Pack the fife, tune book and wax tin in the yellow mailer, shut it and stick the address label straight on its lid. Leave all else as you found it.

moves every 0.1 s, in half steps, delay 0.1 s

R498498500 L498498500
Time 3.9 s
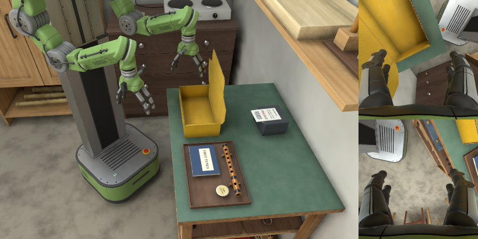C544 R457684468504600501587497450126t518426647i518574647m482574647r482426647e386644494 L513684531501600496410503542126t518574647i518426647m482426647r482574647e447642568

B500498503
B501493511
B502485523
R496500498 B504477534
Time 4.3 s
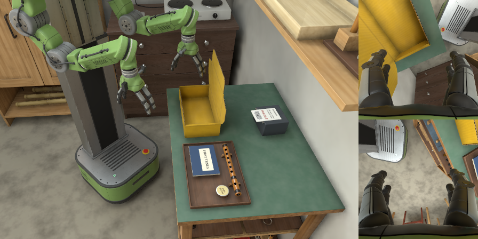C544 R458684468503600501588498452126t518426647i518574647m482574647r482426647e386644492 L513684532501600495409503541126t518574647i518426647m482426647r482574647e446642568

L494498496 B505471545
B506465555
B507459563
B509454570
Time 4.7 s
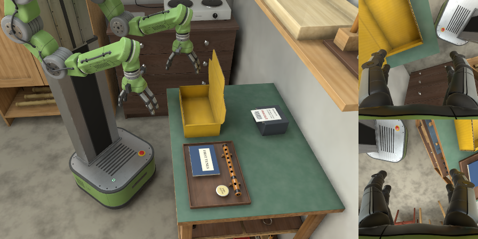C544 R461684465503600502593497464126t518426647i518574647m482574647r482426647e387644482 L506684536502600496404503528126t518574647i518426647m482426647r482574647e436642564

B510451575
B510448580
B510447582
B511447583
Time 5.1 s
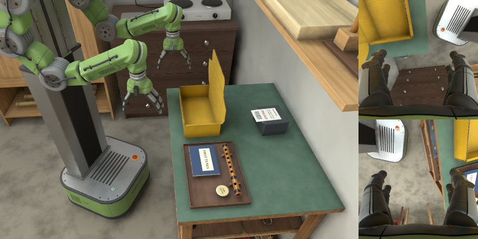C544 R467684462503600502599497489126t518426647i518574647m482574647r482426647e392644458 L493684542503600496400503503126t518574647i518426647m482426647r482574647e417642550

B511448582
B510450578
B509453573
B508457567
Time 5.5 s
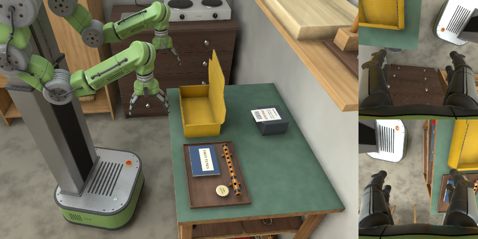C544 R473684461502600503600497509126t518426647i518574647m482574647r482426647e399644444 L482684545504600497402503483126t518574647i518426647m482426647r482574647e408642539

B507462559
B506467550
B505474540
B503481529
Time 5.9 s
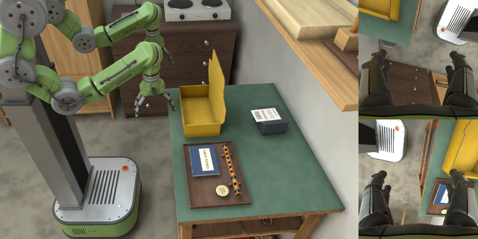C544 R478684460502600504597497525126t518426647i518574647m482574647r482426647e408644431 L474684545504600498406503467126t518574647i518426647m482426647r482574647e400642527

B501489518
hold
hold
hold
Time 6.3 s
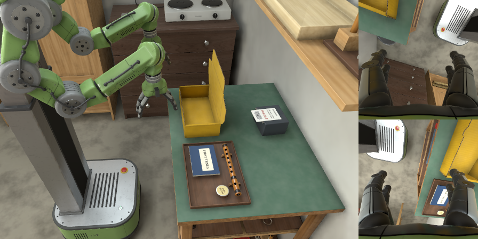C544 R479684461502600504596497529126t518426647i518574647m482574647r482426647e412644427 L471684545504600498407503463126t518574647i518426647m482426647r482574647e398642522

hold
hold
hold
R504498492500490498500t500504500i500496500m500496500r500504500 L517502477490504493500t500496500i500504500m500504500r500496500
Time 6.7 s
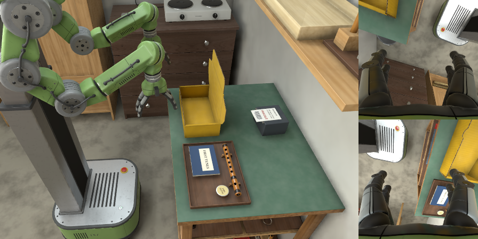C544 R479684462502600503596498529126t518426647i518574647m482574647r482426647e412644427 L471684545504600498407503463126t518574647i518426647m482426647r482574647e398642522

R509494488500478496500t500505500i500495500m500495500r500505500 L536508456477510483500t500490500i500510500m500510500r500490500
R517492481498464494500 L561506431465516474500t500488500i500512500m500512500r500488500
R523490477498454492500t500501500i500499500m500499500r500501500 L578500412456518464500t500490500i500511500m500511500r500489500
R525490473498450492500t500506502i500491503m500491503r500509503 L589486403450518456500t500493500i500511500m500511500r500489500
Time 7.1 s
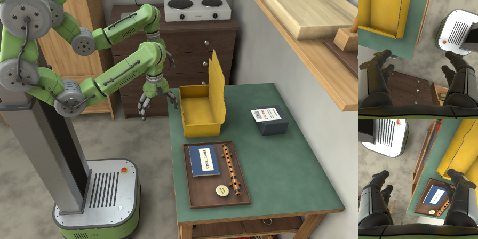C544 R482683458504600503588495547121t518431647i518569647m482569647r482431647e412643427 L481686534516597479405509469109t518563647i518438647m482438647r482563647e399643523

R525490471496448492500t500501500i500498500m500498500r500502500 L591472403447516451500t500495500i500511500m500511500r500489500
R524490469494448492500t500503501i500495501m500495501r500505501 L590452411445512449500t500495500i500511500m500511500r500489500
R522490469494450492500t500508502i500487502m500487502r500513502 L588436421447508447500t500494500i500511500m500511500r500489500
R523490471494450494500t500500499i500501500m500501500r500499500 L587420438447502445500t500493500i500511500m500511500r500489500
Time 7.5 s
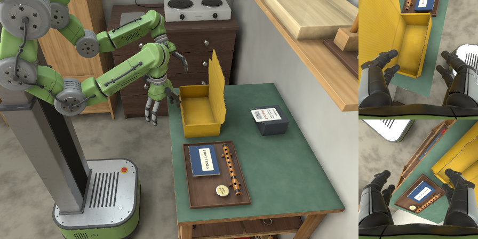C544 R488681452508600503565493576113t518435648i518563648m482563648r482437648e413642427 L500678514540573445409529472088t518555647i518451647m482451647r482549647e403646524

R523488471492450494500t500497498i500506498m500506498r500494498 L586408454447496443500t500492500i500511500m500511500r500489500
R525488471492450494500 L581398474447488445500t500491500i500512500m500512500r500488500
R525490471492450494500 L576390490447480447500t500491500i500512500m500512500r500488500
R525490473492450496500t500499500i500502499r500498499 L571386510445472451500t500491500i500512500m500512500r500488500
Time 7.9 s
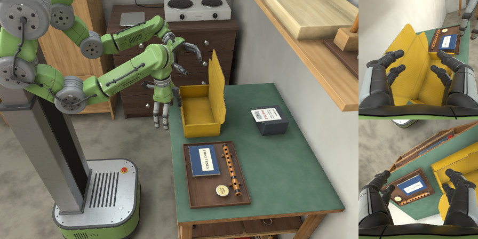C544 R494679446511599501529496596116t518434647i518566647m482566647r482434647e415640427 L521655505566523428428549450060t518543647i518466647m482466647r482534647e407648525

R527490473490450497500 L566386529446466455500t500490500i500506500m500506500r500494500
R527490475490450499500 L559390551442458461500t500488500i500505500m500505500r500495500
R527492475490450501500 L551400567438450467500t500488500
R529492479488450501500 L540424578433446481500t500494498i500511497m500511497r500489497
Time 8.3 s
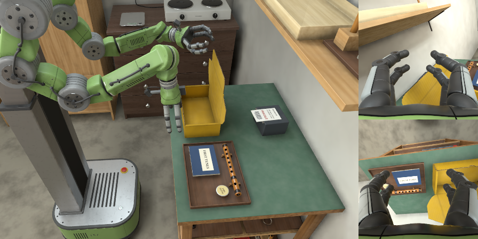C544 R499678441512599499497501600118t518433647i518567647m482567647r482433647e418638427 L533634513582482445455541421041t518531647i518474647m482474647r482526647e408649525

R529492481488452503500 L526450577430446496500t500498500i500501500m500501500r500499500
R531492484490452506500 L507476560428452512500t500499500
R531492486492452508500 L492494536429462524500i500496501m500496501
R531492488492452508500 L475504513429470530500r500502500
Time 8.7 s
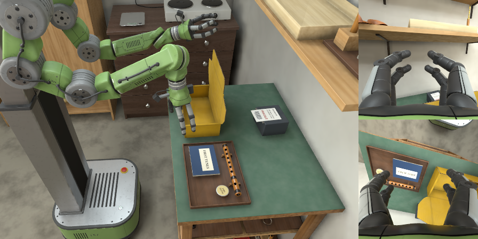C544 R506677437509599496462507592118t518433647i518567647m482567647r482433647e425634427 L538625528594468489487496401034t518526647i518476647m482476647r482524647e404651524

R532492490495452510500 L466500502432474533500
R532490492497452510500 L464494502432476535500e470470502
R530490491498450508500 L468492508434474537500
R529490489498450506500 L475500519436472541500
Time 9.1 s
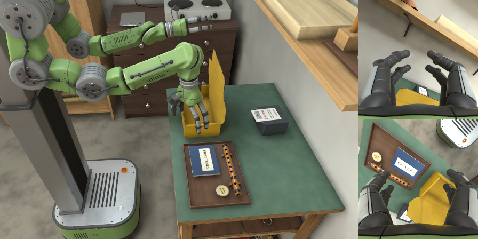C544 R512675435503600495432506573118t518433647i518567647m482567647r482433647e435629428 L532626530598493517511449414034t518526647i518475647m482475647r482525646e395646523

R529488485500450506500 L482510531438468543500
R529488483502452504500 L486522539440466545500
R527488481502450504500 L486530543442466549500
R525488479502450502500 L484534539441468553500
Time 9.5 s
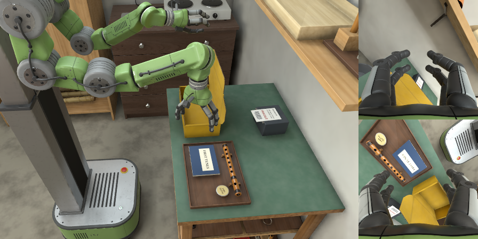C544 R519673432500600496411502545118t518433647i518567647m482567647r482433647e442624428 L528630537589533533546428449034t518526647i518475647m482475647r482525646e401642523

R525486479504450502500 L481534529439472553500
R523486477504452500500 L481522513438478551500
R523486475504452500500 L480508503436484547500
R517490479504460500500 L482492493446490537500
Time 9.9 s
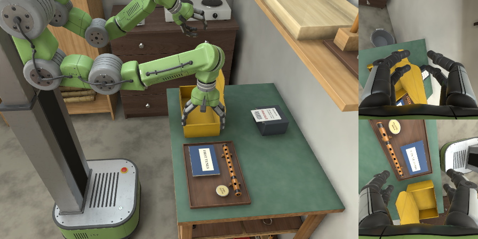C544 R524671427500600499401500510118t518433647i518567647m482567647r482433647e447620426 L525637541564574523577437489034t518525647i518475647m482475647r482525646e417633523

R511490485502472500500 L484486491459496526500
R506494492500486498500 L490488493477498515500
R500496496500494498500
hold
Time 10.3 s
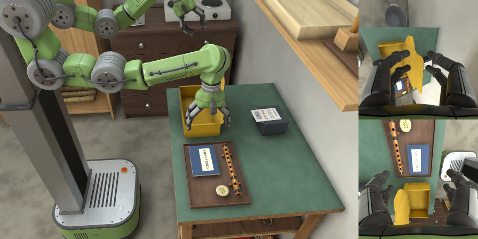C544 R527670424500600500400500493118t518433647i518567647m482567647r482433647e450617424 L522636539550586504586450507034t518525647i518475647m482475647r482525646e427625527

Re502502500 Le498492500
hold
hold
hold
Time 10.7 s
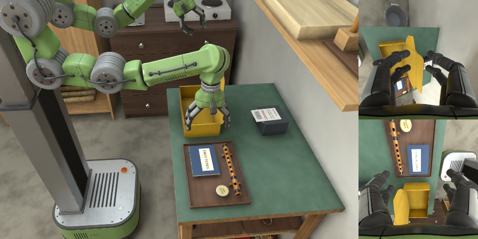C544 R527669424500600500400500492118t518433647i518567647m482567647r482433647e450617424 L522636539550587504586450507034t518525647i518475647m482475647r482525646e427624527

hold
L496498500
R496496500
hold
hold
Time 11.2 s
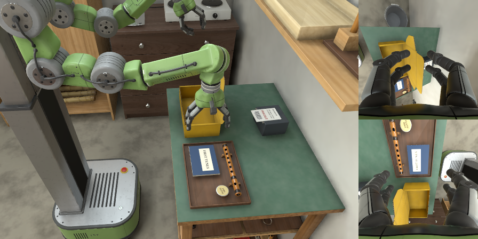C544 R527669424500600500400500492118t518433647i518567647m482567647r482433647e450617424 L522636540550587504586450507034t518525647i518475647m482475647r482525646e427624527

hold
R498502500 L498502500
R498514500e502502502 L498512500e502512502
R498526500e502510502 L496526500e500522502
R496526500e502518502 L498526500e500524502
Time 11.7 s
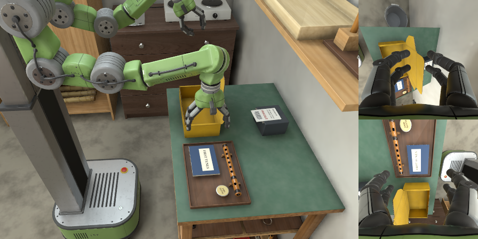C544 R527670424500600500400500492118t518433647i518567647m482567647r482433647e450617424 L522637540550587504586450507034t518525647i518475647m482475647r482525646e427625527

R498520500e502522502 L498522500e502520502
R498518500e504520502 L498518500e502518502
R498518500e504520502 L496518500e502518502
R496518500e504518502 L498516498e502518502
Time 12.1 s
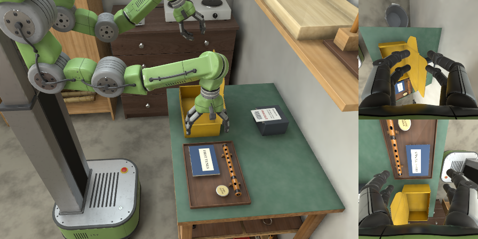C544 R527676424500600500400500492118t518433647i518567647m482567647r482433647e450622424 L522642540550587504586450507034t518525647i518475647m482475647r482525646e426629527

R498514500e504516502 L498514498e504516502
R498514500e504516502 L498514500e504516502
R498516500e504518502 L498518500e502518502
R498518500e504520500 L498520500e502518502
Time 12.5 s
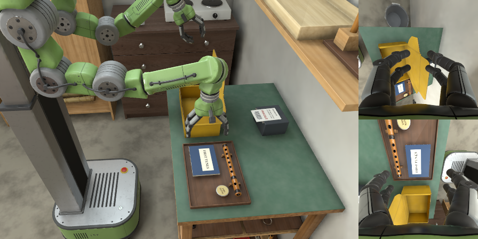C544 R527679425500600500400500492118t518433647i518567647m482567647r482433647e450625424 L522646540550587504586450507034t518525647i518475647m482475647r482525646e426633527

R498520500e504520500 L496520500e502520502
R498520498e504520500 L496518500e502520502
R496516498e504518500 L498516500e504518502
R498514500e504516502 L498516498e504516502
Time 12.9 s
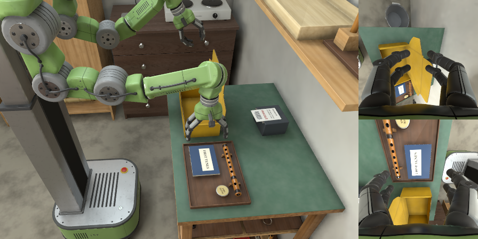C544 R527684424500600500400500492118t518433647i518567647m482567647r482433647e450630424 L522650540550587504586450507034t518525647i518475647m482475647r482525646e426637527

R498514500e504516502 L498514498e504516502
R498518500e504518502 L498516500e502518502
R498518500e504518502 L498518500e502518502
R498516500e504516502 L498516500e502518502
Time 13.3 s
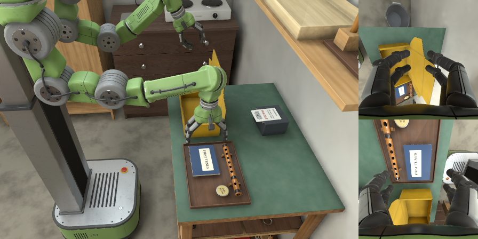C544 R527688424500600500400500492118t518433647i518567647m482567647r482433647e450634424 L522654540550586504586450507034t518525647i518475647m482475647r482525646e426642527

R498514500e504516502 L498516500e502516502
R498516500e504518502 L498516500e502516502
R496518500e504518502 L496518500e502518502
R498516500e504518500 L498516500e502518502
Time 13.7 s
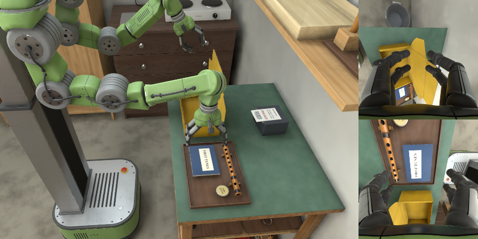C544 R527691424500600500400500492118t518433647i518567647m482567647r482433647e450637424 L522657540550587504586450507034t518525647i518475647m482475647r482525646e426645527

R498516500e504516500 L498516500e504516502
R498514500e504516500 L498514500e504516502
R498516500e504516500 L498514498e502516502
R498516498e504516500 L498516498e502516502
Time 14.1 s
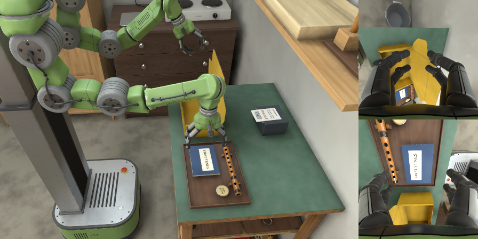C544 R527695425500600500400500492118t518433647i518567647m482567647r482433647e450641424 L522661540550587504586450507034t518525647i518475647m482475647r482525646e426649527

R498514498e504516500 L498516500e502516502
R498514500e504516502 L498514500e502516502
R498514500e504516502 L498514500e502516502
Re504512502 Le504512502
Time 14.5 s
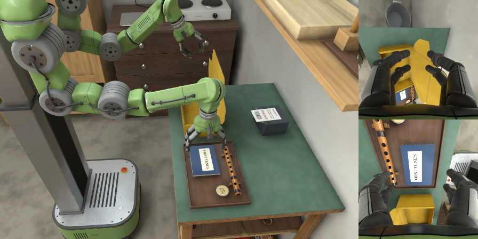C544 R527698424500600500400500492118t518433647i518567647m482567647r482433647e450644424 L522664540550587504586450507034t518525647i518475647m482475647r482525646e426652527

Re504508502 Le506508502
hold
hold
Re504500502 Le502500502
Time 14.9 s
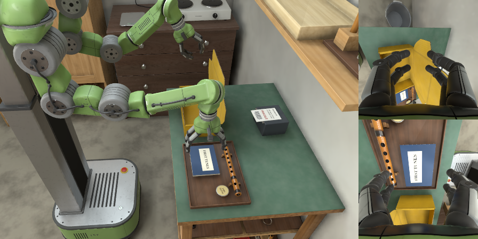C544 R527699424500600500400500492118t518433647i518567647m482567647r482433647e450646424 L522665540550587504586450507034t518525647i518475647m482475647r482525646e427654527

hold
hold
R498512502
R496528502
R496548502
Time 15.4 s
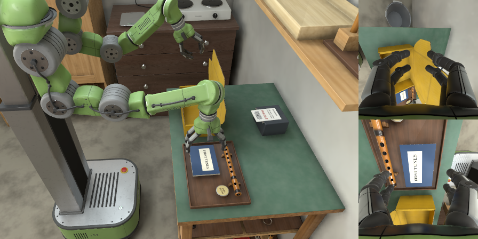C544 R527701425500600500400500492118t518433647i518567647m482567647r482433647e450646424 L522665540550587504586450507034t518525647i518475647m482475647r482525646e427654527

R498560502500502500500
R498562502
R498556502
R498546500
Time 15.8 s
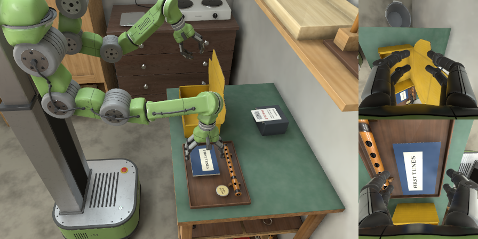C544 R527713425499600500400499493118t518433647i518567647m482567647r482433647e450651425 L522665540550587504586450507034t518525647i518475647m482475647r482525646e427654527

R498538500
R498528500
R498518500
R498508500
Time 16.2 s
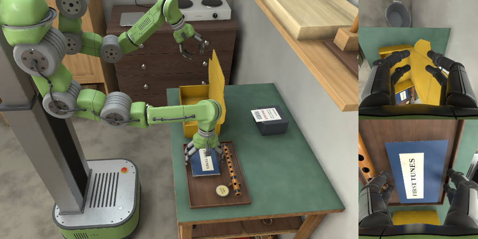C544 R527720425500600500400500493118t518433647i518567646m482567647r482433647e449655425 L522665540550587504586450507034t518525647i518475647m482475647r482525646e427654527

hold
hold
R496504498t500504500i500496501m500498500r500503500
Rt500510500i500490501m500492500r500509500
Rt500508500i500494501m500495500r500504500
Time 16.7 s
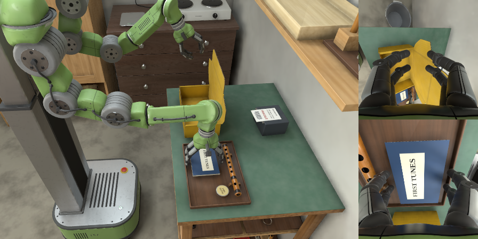C544 R527720425499600500400499493116t518436647i518568646m482565647r482435647e450655425 L522666540550587504586450507034t518525647i518475647m482475647r482525646e427654527

Rt500504501i500489503m500493502r500507502
Rt500509501i500478503m500484502r500516502
Rt500516502i500467503m500473502r500527502
Rt500516501i500467502m500473501r500525501
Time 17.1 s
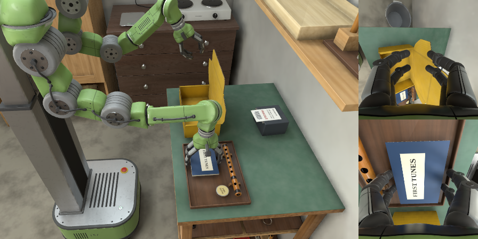C544 R526721425499600500400499493101t518443647i518559647m482559648r482443648e450655425 L522665540550586504586450507034t518525647i518475647m482475647r482525646e427654527

Ri500476502
Ri500476501
hold
hold
R498492500
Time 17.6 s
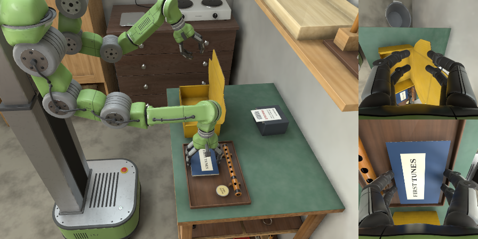C544 R526721425500600500400500493099t518444648i518559647m482559648r482443648e449655425 L522665540550586504586450507034t518525647i518475647m482475647r482525646e427654527

R498476502
R499452510
R497434522 L496498500
R494420540
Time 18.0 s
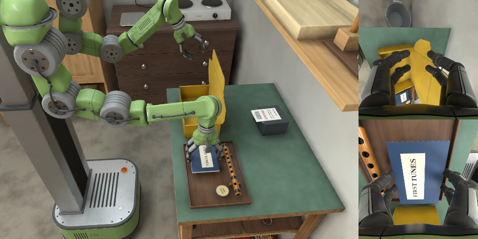C544 R527714426500600500400500493099t518443648i518559647m482559648r482443648e449654425 L522666539550587504586450507034t518525647i518475647m482475647r482525646e427654527

R493418558
R492434575500498502500
R492452586
R491474597
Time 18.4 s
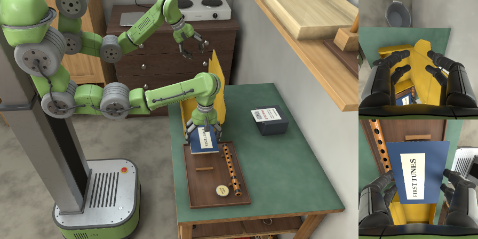C544 R525699442500600500400500492099t518443648i518559647m482559648r482443648e449647431 L522665540550587504586450507034t518525647i518475647m482475647r482525646e427654527

R491488603
R491496607
R489498609
R489498609
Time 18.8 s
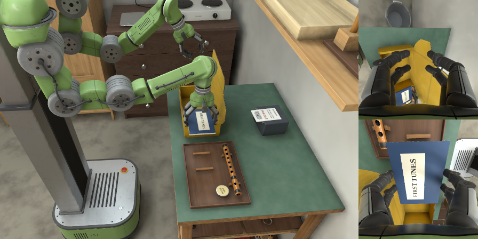C544 R524698461500600500400500492099t518443648i518559647m482559648r482443648e451646437 L522666540550587504586450507034t518525647i518475647m482475647r482525646e427654527

R491500607
R495504602
R499508596e518484549
R500510576
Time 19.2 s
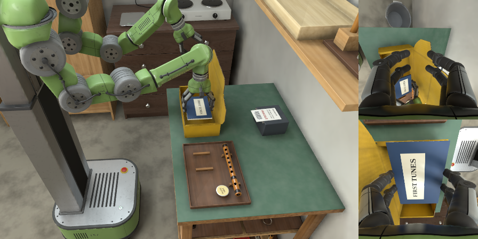C544 R523699486499600499400499492099t518443648i518559647m482559648r482443648e455644450 L522666540550587504586450507034t518525647i518475647m482475647r482525646e427654527

R501506550
R499502524
hold
hold
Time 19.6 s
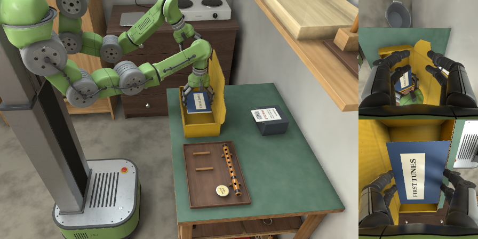C544 R523700493499600500400499492099t518443648i518559647m482559648r482443648e457643454 L522666540550587504586450507034t518525647i518475647m482475647r482525646e427654527

hold
hold
hold
R500500496
hold
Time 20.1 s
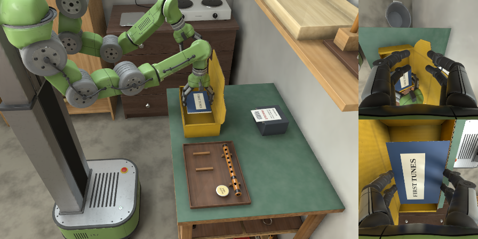C544 R523700493500600500400500492099t518443648i518559647m482559648r482443648e457643454 L522666540550587504586450507034t518525647i518475647m482475647r482525646e427654527

hold
hold
R502506498
R506518498
R508536498500500498500
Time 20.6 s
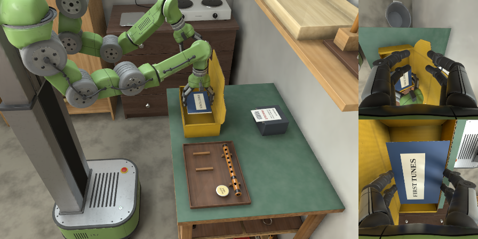C544 R524701492500600500400500492099t518443648i518559647m482559648r482443648e457643454 L522666540550587504586450507034t518525647i518475647m482475647r482525646e427654527

R506552498
R504562498
R500564498
R498560498
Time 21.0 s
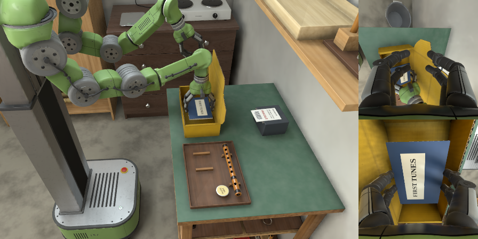C544 R526711492500600500400500492099t518443648i518559647m482559648r482443648e458646454 L522666540550587504586450507034t518525647i518475647m482475647r482525646e427654527

R498550498
R498536498
R498520498t500511500i500482501m500480501r500519501
R498508498t500504500i500494501m500493501r500506501
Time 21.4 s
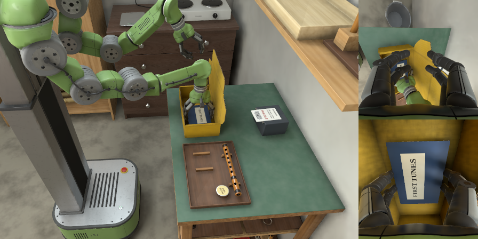C544 R526722492500600500400500492099t518443648i518559647m482559648r482443648e459649454 L522666540550587504586450507034t518525647i518475647m482475647r482525646e427654527

Rt500499500i500501500m500501500r500499500
Ri500501500m500501500r500499500
Rt500499500i500502500m500502500r500499500
Rt500499500r500499500
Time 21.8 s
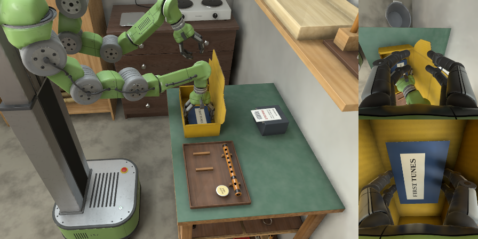C544 R526723492500600500400500492103t518441647i518560647m482560648r482441648e459650454 L522666540550586504586450507034t518525647i518475647m482475647r482525646e427654527

Ri500501500m500502500
hold
Ri500499500r500499500
hold
Rm500501500
Rm500501501r500498500
hold
R498500496t500502499i500499499m500501499r500498499
R496490496t500507499i500494499m500495498r500504498
